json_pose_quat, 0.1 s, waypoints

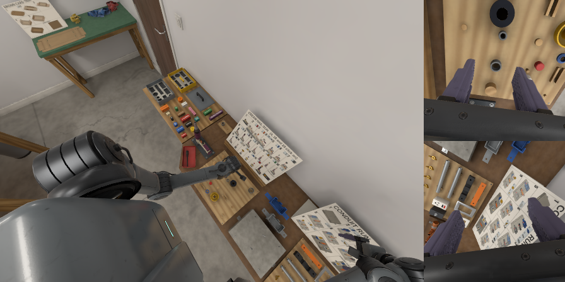R 510 -391 389, 0 0 -100, 74 67 0, 94. L 389 135 133, -1 0 -100, -100 -3 1, 56. Base. Camera 195 48 1054, 24 33 -91, 81 -59 0
{"right": {"position": [0.510, -0.391, 0.389], "rotation": [0.000, 0.405, 0.914, 0.002], "gripper": 0.094}, "left": {"position": [0.389, 0.135, 0.133], "rotation": [0.001, 0.717, -0.697, -0.003], "gripper": 0.056}, "base": [0.000, 0.000, 0.000]}

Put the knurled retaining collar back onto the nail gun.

{"right": {"position": [0.511, -0.392, 0.389]}, "left": {"position": [0.390, 0.078, 0.091], "rotation": [0.001, 0.717, -0.697, 0.000]}}
